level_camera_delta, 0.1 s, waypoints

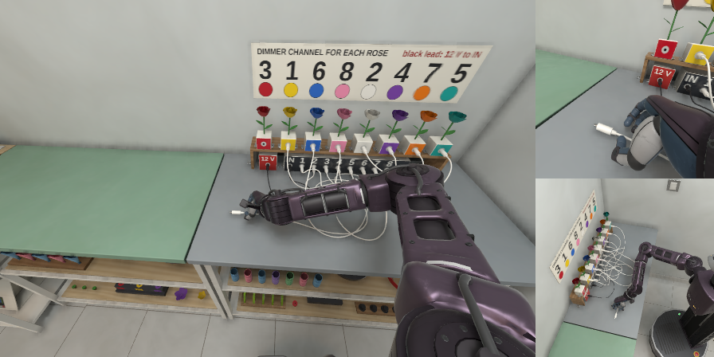R -69 520 407, -55 84 3, 6 0 100, 9, tips 14 24 90, 14 55 92, 6 36 62, -8 34 55, -18 33 50. Base. Camera 543, 0 68 73, 100 0 0

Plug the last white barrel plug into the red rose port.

R477512507500500500501t500500500i500500500m500501500r500500499l500500499 B500499500
